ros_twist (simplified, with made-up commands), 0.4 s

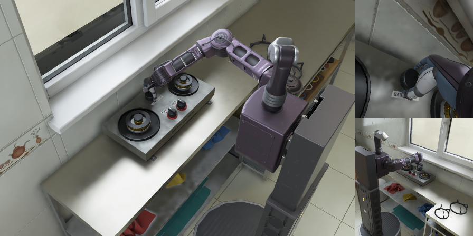R 612 -61 79, -1 0 -100, 94 -34 -1, 42, tips 13 3 105, 12 78 105, 6 37 62, -9 34 56, -18 33 50. Base. Camera -209 808 1232, 41 -53 -74, -79 -61 0

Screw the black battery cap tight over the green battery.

twist: {linear: {x: 0.000, y: 0.000, z: -0.002}, angular: {x: 0.00, y: 0.00, z: -0.02}}
gripper: {position: 0.035}
thumb: {thumb_x: -0.001, thumb_y: 0.012, thumb_z: 0.000}
index: {index_x: 0.000, index_y: -0.010, index_z: -0.001}
middle: {middle_x: 0.000, middle_y: 0.000, middle_z: 0.000}
ring: {ring_x: 0.000, ring_y: 0.000, ring_z: 0.000}
little: {little_x: 0.000, little_y: 0.000, little_z: 0.000}
cmd_vel: {linear: {x: 0.000, y: 0.000}, angular: {z: 0.002}}
